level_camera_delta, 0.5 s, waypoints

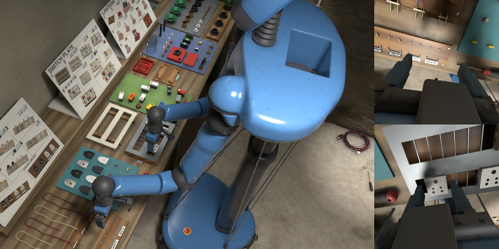R 6 1436 977, 0 100 0, 35 0 94, 53. L -158 1380 599, 0 100 0, 28 0 96, 94. Base. Camera 1508, 9 79 61, 99 -11 0

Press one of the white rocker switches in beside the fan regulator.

R459488688500502500500 L500500500 B500500500
